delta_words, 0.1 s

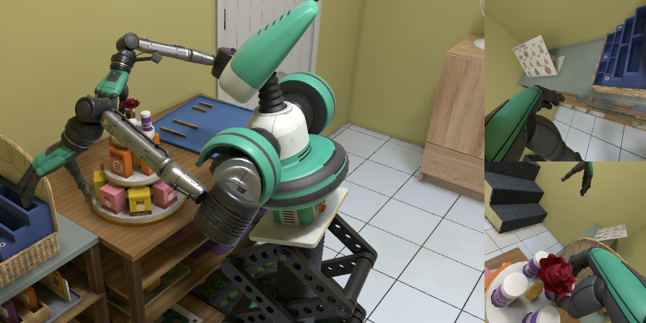R -345 710 1404, -3 99 -12, -30 -13 -94, 20, tips 15 31 124, 24 65 125, 7 66 125, -10 43 56, -22 42 51. L -379 664 959, 1 100 -1, 99 -1 16, 96, tips 15 12 123, 21 -106 124, 4 -106 125, -13 -107 122, -28 -104 102. Base. Camera 1753, 1 52 86, 100 -2 0

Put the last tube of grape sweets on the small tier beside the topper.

R down 1 tipaway 0 close 14t500499500i500499500m500499500r500500500l501499501 L right 0
